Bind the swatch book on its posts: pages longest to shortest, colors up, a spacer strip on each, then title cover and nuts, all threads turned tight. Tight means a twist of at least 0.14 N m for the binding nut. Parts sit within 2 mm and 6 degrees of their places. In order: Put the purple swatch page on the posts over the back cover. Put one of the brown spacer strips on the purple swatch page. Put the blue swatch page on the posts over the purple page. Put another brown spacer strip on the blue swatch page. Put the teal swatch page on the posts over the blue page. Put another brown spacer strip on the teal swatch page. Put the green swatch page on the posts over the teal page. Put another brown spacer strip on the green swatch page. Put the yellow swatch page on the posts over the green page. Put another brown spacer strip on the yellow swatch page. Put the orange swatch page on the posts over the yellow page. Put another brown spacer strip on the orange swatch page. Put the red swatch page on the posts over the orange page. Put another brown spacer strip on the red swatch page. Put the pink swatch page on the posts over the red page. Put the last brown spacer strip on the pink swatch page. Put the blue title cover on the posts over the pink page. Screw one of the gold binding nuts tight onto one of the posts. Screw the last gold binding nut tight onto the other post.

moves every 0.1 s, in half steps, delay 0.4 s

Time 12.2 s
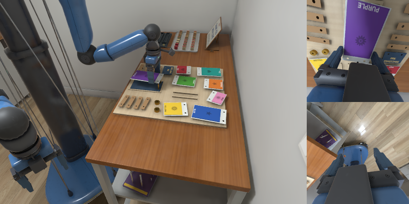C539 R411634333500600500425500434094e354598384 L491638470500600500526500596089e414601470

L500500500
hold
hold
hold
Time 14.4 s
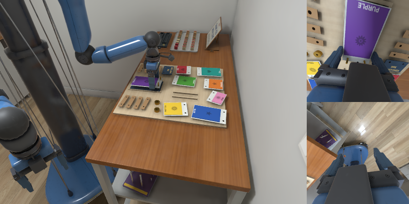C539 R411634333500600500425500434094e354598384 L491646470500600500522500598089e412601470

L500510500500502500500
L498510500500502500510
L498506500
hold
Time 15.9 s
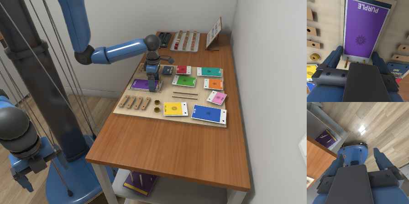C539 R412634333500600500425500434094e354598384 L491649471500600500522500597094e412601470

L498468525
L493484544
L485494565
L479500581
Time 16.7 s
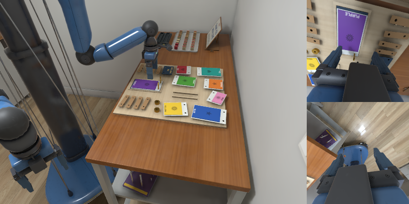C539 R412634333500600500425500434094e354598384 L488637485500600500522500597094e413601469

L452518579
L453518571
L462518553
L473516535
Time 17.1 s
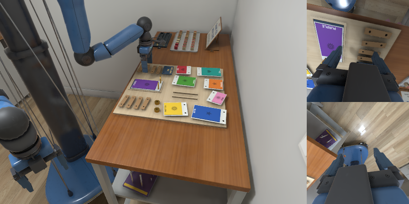C539 R411634333500600500425500434094e354598384 L480639503500600500522500597094e412601466

L487514516
L497510505
L500506502
L500502500500502500500
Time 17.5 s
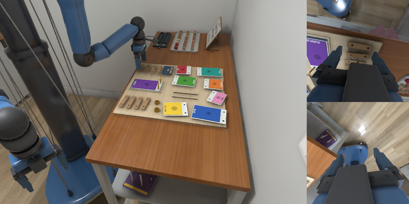C539 R411634333500600500425500434094e354598384 L471643515500600500522500597094e412601464

hold
L500500500500500500500
hold
hold
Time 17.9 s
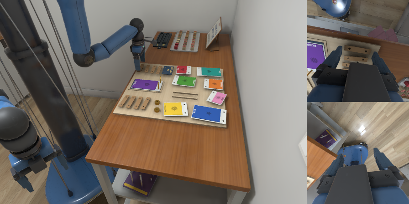C539 R412634333500600500425500434094e354598384 L471645516500600500523500597094e412601464

L500506500
L500514500
L498518500
L500520500500500500496
L500514500
L500508500
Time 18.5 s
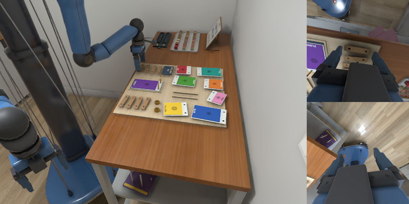C539 R411634333500600500425500434094e354598384 L471646516500600500523500597094e412601464

hold
L500500500500500500496
hold
L500498500500500500496
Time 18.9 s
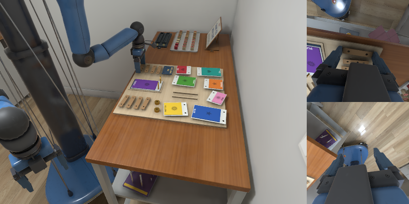C539 R411634333500600500425500434094e354598384 L471649516500600500523500597094e411601463

hold
L500500500500500500505
hold
hold
hold
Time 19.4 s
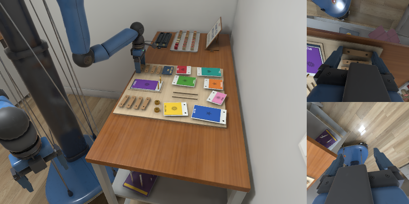C539 R411634333500600500425500434094e354598384 L471650516500600500523500597089e411601464

L500494500
L502488498
L508474488
L516460475
L529454455
L540456438
L547468427
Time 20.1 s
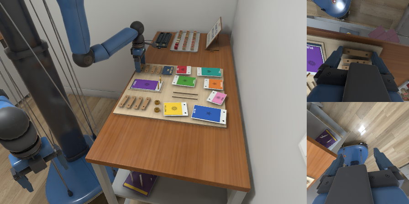C539 R411634333500600500425500434094e354598384 L472647515500600500523500597089e411601464

L548484421
L547494419
L545500417
L545500415
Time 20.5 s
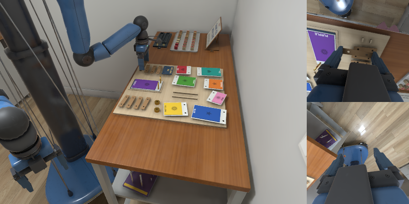C539 R411634333500600500425500434094e354598384 L480638502500600501523499597089e412601466

L543502418
L538502425
L531504434
L523506454
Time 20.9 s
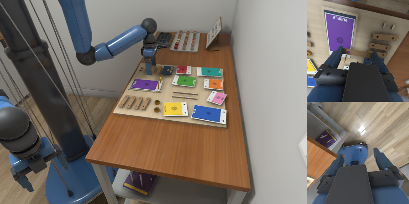C539 R412634333500600500425500434094e354598384 L490637484500600501523499597089e415601469

L512508474
L504504489
L501502496
L500500500500498500500
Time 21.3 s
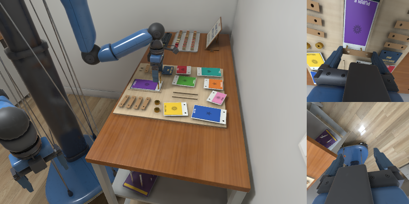C539 R412634333500600500425500434094e354598384 L497638471500600500523500597089e421601470

hold
hold
hold
L500502500
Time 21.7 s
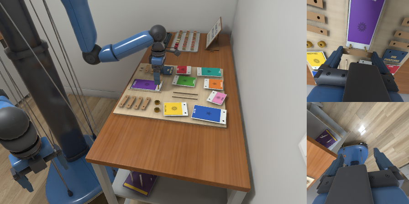C539 R411634333500600500425500434094e354598384 L498638469500600500523500597089e421601470

L500504500
L498506500
L498508500
L500510500
L500510500
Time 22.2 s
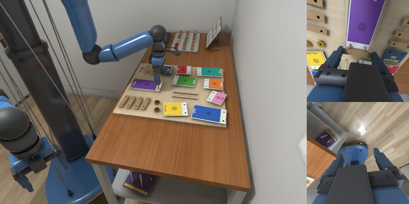C539 R411634333500600500425500434094e354598384 L498639469500600500522500597089e421601470

L500510500
L500510500
L500510500
L500508500
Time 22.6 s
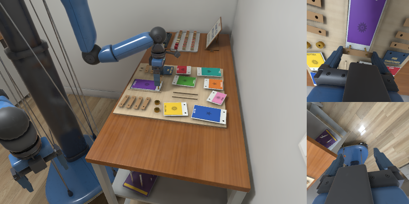C539 R411634333500600500425500434094e354598384 L498641469500600500522500597089e420601470

L500508500
L498510500
L498510500
L500510500
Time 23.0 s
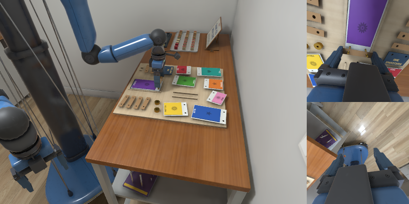C539 R412634333500600500425500434094e354598384 L498643469500600500522500597089e420601470

L500510500
L500510500
L500510500
L500510500
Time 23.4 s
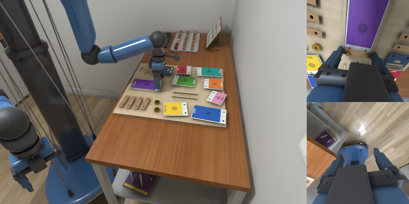C539 R411634333500600500425500434094e354598384 L498645469500600500522500597089e419601470

L500510500
L500508502
L500506502500500500510
hold
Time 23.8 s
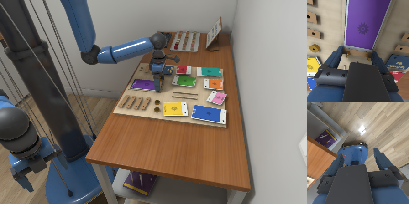C539 R412634333500600500425500434094e354598384 L498648469500600500522500597089e419601470

hold
hold
hold
hold
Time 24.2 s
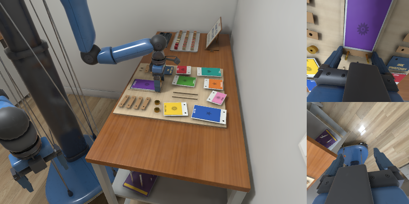C539 R412634333500600500425500434094e354598384 L498649469500600500522500597094e419601470

L500496500
L500488500
L500472500
L500460500
L500454498500504500500
L503456495500508500500
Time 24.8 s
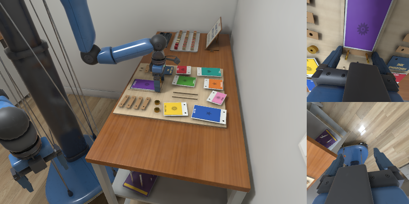C539 R412634333500600500425500434094e354598384 L498648469500600500522500597094e419601470

L514470486500522500500
L528484473500542500500
L539494457500566500500
L552498447500584500500
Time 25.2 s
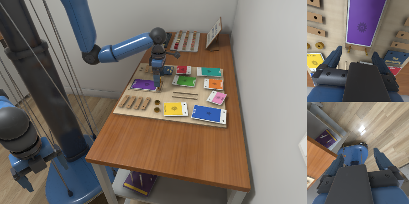C539 R411634333500600500425500434094e354598384 L498639469500600500525500597094e421601470

L557500440500592500500
L558498437498594500500
L558498437498596500500
L559498439500596500500
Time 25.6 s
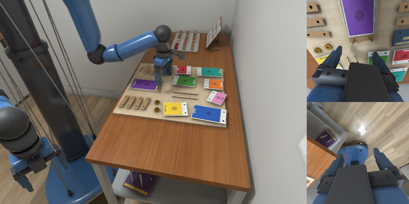C539 R411634333500600500425500434094e354598384 L507637460500600500566500575094e430600468

L557500440500596500500
L557500440498596500500
L558500437498596498500
L558500437500596498500
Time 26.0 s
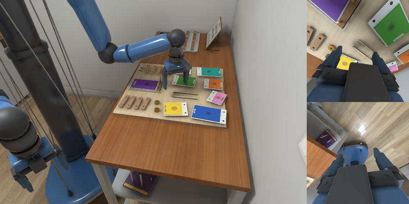C539 R412634333500600500425500434094e354598384 L520637447500600500599500512094e444597464

L557504440500598498500
L557508440498596500500
L559512439498596500500
L559514439500596498500
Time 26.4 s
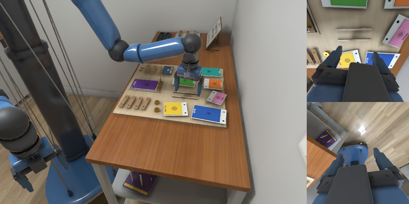C539 R412634333500600500425500434094e354598384 L533637433500600500581501442094e458591457

L555514442500592498500
L550514445500584500500
L538514459500562500500
L524514476498542498500
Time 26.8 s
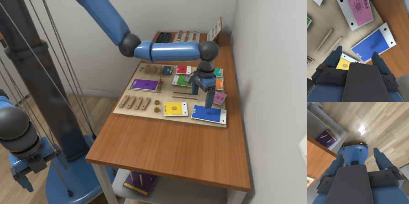C539 R412634333500600500425500434094e354598384 L546640420500600500521500402094e472581449

L512512488498522498500
L504508497
L500504500
L500502500500500500500
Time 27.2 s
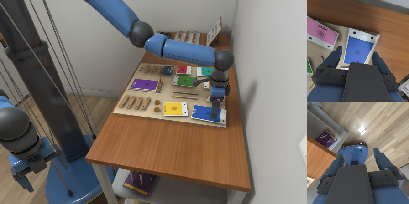C539 R412634333500600500425500434094e354598384 L555643411500600500472500404094e483568442

L500500500
hold
hold
L500506502
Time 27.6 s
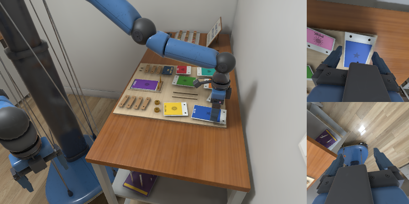C539 R411634333500600500425500434094e354598384 L555645410500600500469500405094e484566441

L500514500
L500518500
L500518500500500500496
L500514500
L500506500
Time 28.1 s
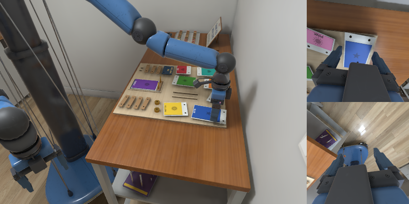C539 R411634333500600500425500434094e354598384 L555646410500600500469500405094e485565441

L500502500
L500500500500500500496
hold
L500500500500500500496
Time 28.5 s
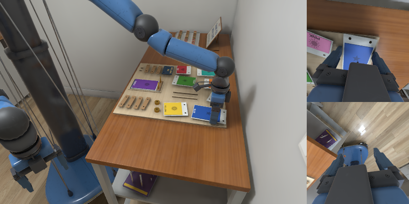C539 R412634333500600500425500434094e354598384 L555649410500600500469500405093e487562440

hold
L500500500500500500505
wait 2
L498496502
L496488503
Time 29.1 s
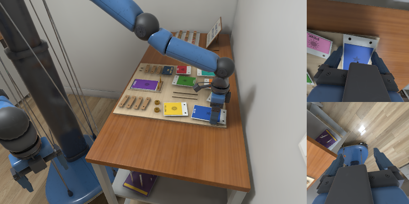C539 R411634333500600500425500434094e354598384 L555649410500600500469500405089e487562440

L489476510
L481464519
L465460532
L451458545500498500500
L440466555
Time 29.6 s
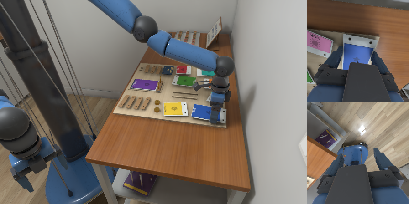C539 R412634333500600500425500434094e354598384 L555647411500600500469500405089e484567442

L434478564500496502500
L428490567
L426498569
L425500571502498500500
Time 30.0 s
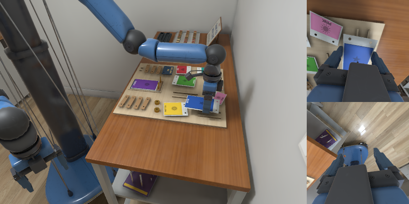C539 R412634333500600500425500434094e354598384 L545638420501600500470500405089e470582449

L424500569502496500500
L424500569500496502500
L426502569500496502500
L426502569
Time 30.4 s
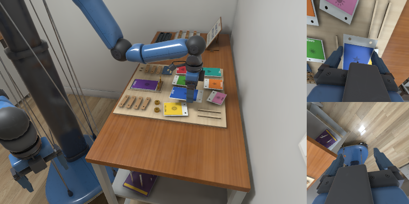C539 R412634333500600500425500434094e354598384 L529637434501600500472500404089e454593459

L426500569
L426500569500498502500
L426500569500496502500
L430502565502496500500
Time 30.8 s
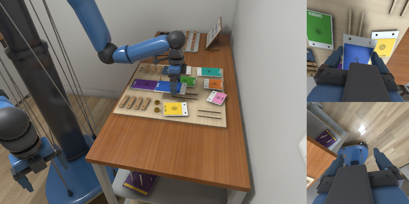C539 R412634333500600500425500434094e354598384 L512637449500600500474500403089e437599466

L437504559
L449504547
L467506530500498502500
L484506515
